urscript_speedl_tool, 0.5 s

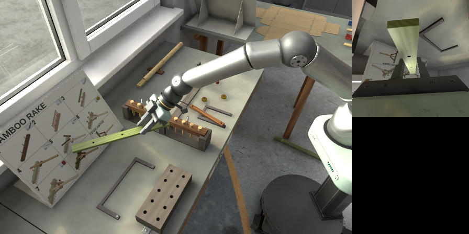R -124 751 671, -65 72 -25, 36 0 -93, 30. Camera 878, 0 72 69, 100 0 0

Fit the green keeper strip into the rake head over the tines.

speedl(in_tool([0.036, 0.000, -0.131, 0.50, -0.01, 0.52]), a=5)
rq_move(255)
